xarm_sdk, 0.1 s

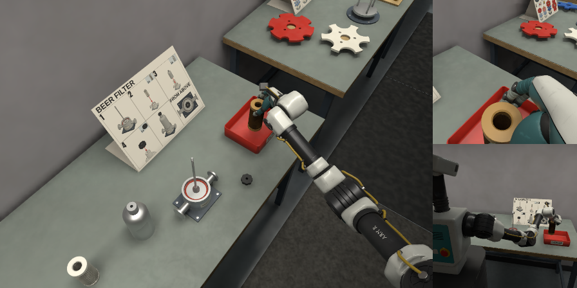R 607 -617 1018, 52 15 -84, 27 -96 0, 48, tips 16 15 124, 24 78 125, 6 78 125, -10 42 56, -22 42 51. Base. Camera 271 132 1911, 34 -48 -81, -83 -56 -1
arm.set_servo_cartesian([606.9, -616.5, 1018.4, 179.8, -32.9, 16.1])
arm.set_gripper_position(425)
arm.move_thumb(15.5, 14.8, 124.4)
arm.move_index(23.8, 77.5, 125.0)
arm.move_middle(6.4, 78.1, 125.1)
arm.move_ring(-10.4, 42.2, 56.2)
arm.move_little(-21.9, 41.6, 51.3)
base.move(0.0, 0.0, 0.0)

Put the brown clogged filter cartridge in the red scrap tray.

arm.set_servo_cartesian([609.3, -617.2, 990.6, 180.7, -31.6, 15.6])
arm.set_gripper_position(293)
arm.move_thumb(16.7, 36.9, 120.2)
arm.move_index(22.6, 66.5, 123.3)
arm.move_middle(6.2, 65.9, 122.2)
arm.move_ring(-10.6, 42.5, 55.9)
arm.move_little(-21.3, 41.1, 51.6)
base.move(-0.1, -0.1, 0.0)
